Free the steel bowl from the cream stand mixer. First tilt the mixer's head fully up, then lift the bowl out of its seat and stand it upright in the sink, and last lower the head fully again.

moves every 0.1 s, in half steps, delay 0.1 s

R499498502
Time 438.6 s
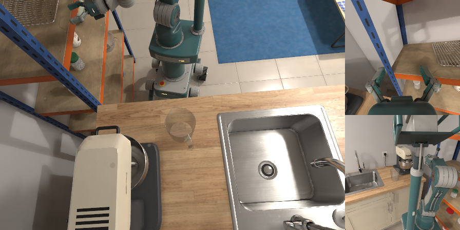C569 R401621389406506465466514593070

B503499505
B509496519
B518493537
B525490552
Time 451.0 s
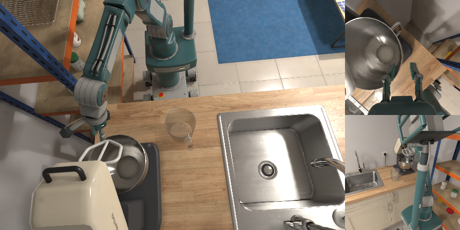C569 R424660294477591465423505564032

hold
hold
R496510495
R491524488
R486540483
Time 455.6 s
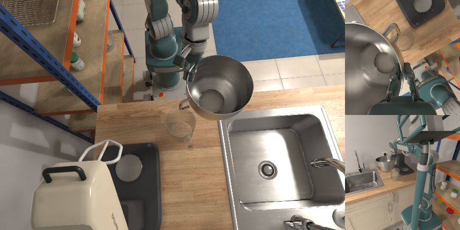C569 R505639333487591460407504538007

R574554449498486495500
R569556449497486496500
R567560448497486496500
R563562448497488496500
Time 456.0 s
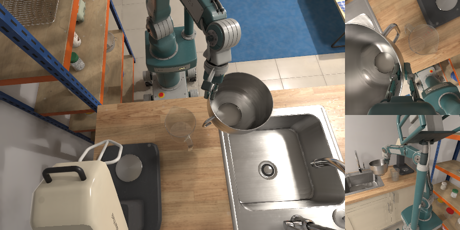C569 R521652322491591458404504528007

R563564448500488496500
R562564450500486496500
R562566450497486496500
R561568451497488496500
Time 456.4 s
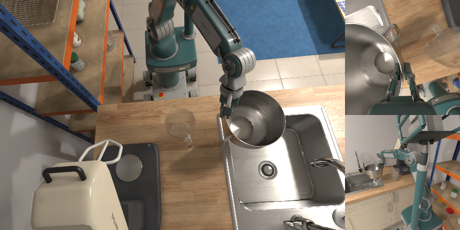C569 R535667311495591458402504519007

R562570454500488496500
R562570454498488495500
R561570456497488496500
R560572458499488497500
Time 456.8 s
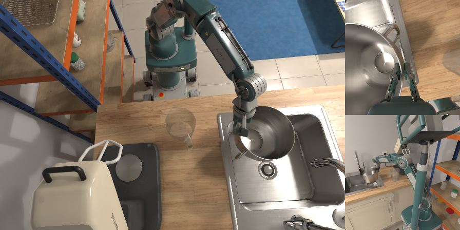C569 R550686299499590457401504510007

R559574459500488496500
R556578460498490495500
R551580464497490496500
R547582469499490497500
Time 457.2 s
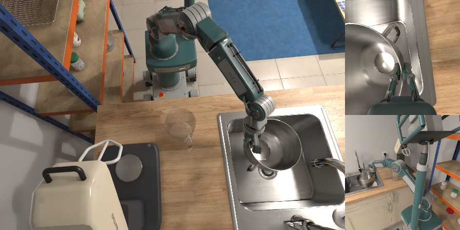C569 R561701291502591458400504503007

R538580477500492496500
R525574484
R513554493498498495500
R505536498
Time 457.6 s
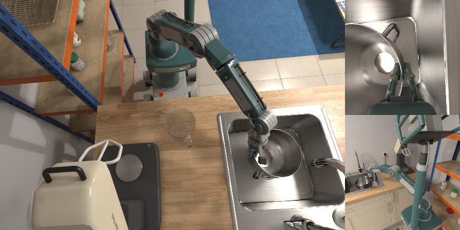C569 R568720286504591458400504499007

R501524503
R499518502
R499508502
hold
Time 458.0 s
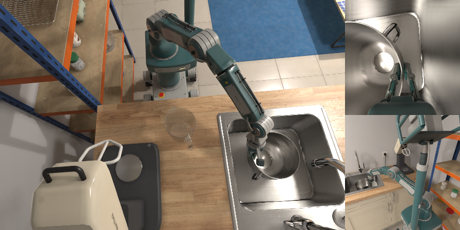C569 R569725286505590458400505498006

hold
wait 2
R497494501
R496494500
hold
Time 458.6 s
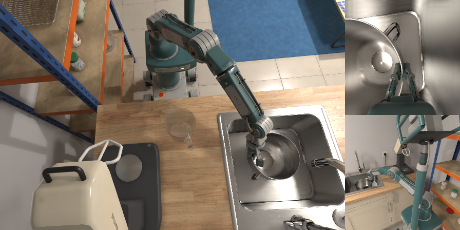C569 R568726286505591458400505498006

hold
hold
R499496502501500498526
hold
hold
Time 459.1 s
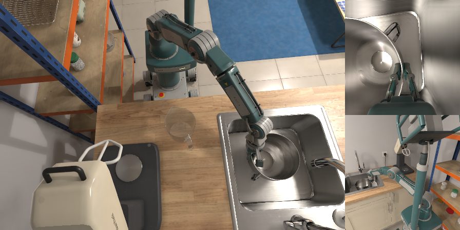C569 R568725286505591458400505498020

hold
hold
hold
R497486505
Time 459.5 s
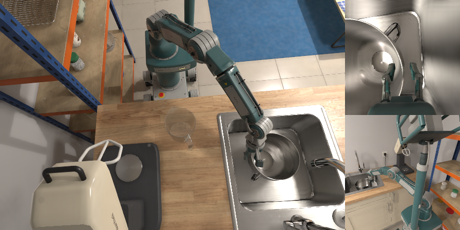C569 R568725286506591458400505498032

R497468510
R492444514498502499500
R482420515496504495500
R471402516493506492500
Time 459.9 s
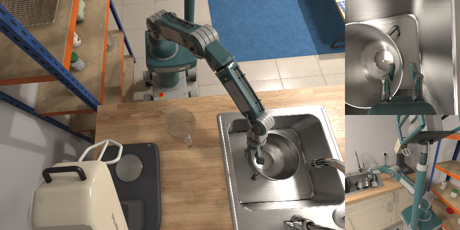C569 R567715288506590457400507499032

R456400514492512489500
R445404513490516485500
R437408511489518483500
R431408510487518482500
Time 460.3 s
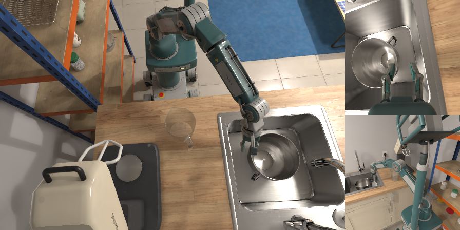C569 R554692291512585448403520511032

R428412511486518481500
R427414512486520479500
R425416511486520479500
R424416513486520481500
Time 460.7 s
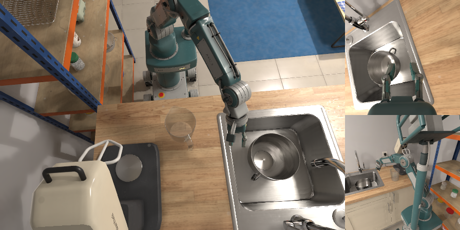C569 R540676293516577439408535520032

R423418515487520482500
R425418516487520482500
R423418515486518481500
R422418517486518481500
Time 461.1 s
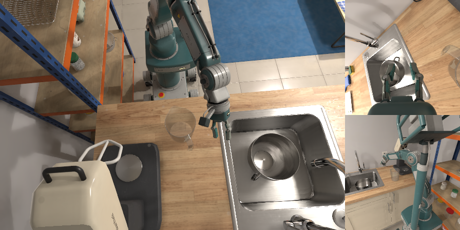C569 R524658295517568429418550529032

R421420516486520481500
R421420516487520482500
R420420513488520480500
R419420510486520481500
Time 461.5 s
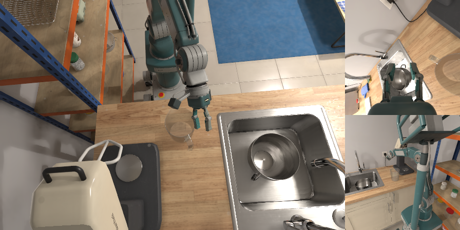C569 R504639298515557419434566535032

R418422508486520481500
R417422505486520481500
R416422499486520481500
R416422495485522478500
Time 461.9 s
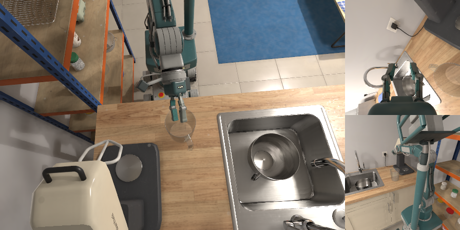C569 R489625299511547413448578535032

R416422491485522478500
R416424483484520480500
R415428476486520481500
R416430470486522481500
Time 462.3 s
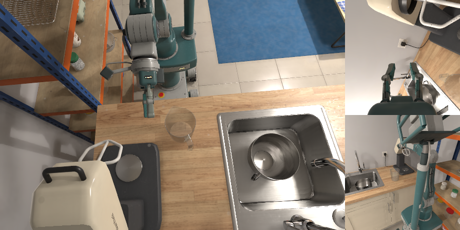C569 R471609294504536407467588533032

R419430465484522480500
R418434457484520480500
R420438451486520481500
R425444445487520482500
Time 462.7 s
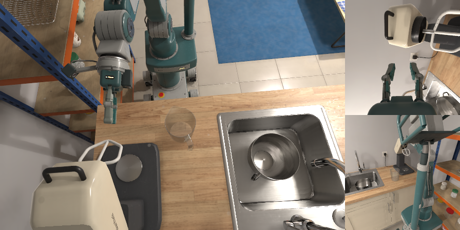C569 R454595285494526404486595527032

R432452437486518483500
R446468441489512487500
R467484452495508493500
R484492471496504498500
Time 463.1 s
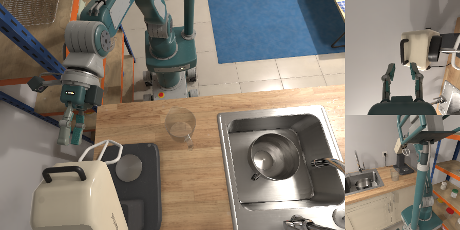C569 R442588272487521403498598522032

hold
hold
hold
hold
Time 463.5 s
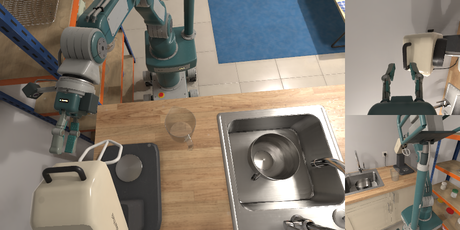C569 R442588270486520403498598521032

hold
R496502491
R493508480
R491512470
R491508466
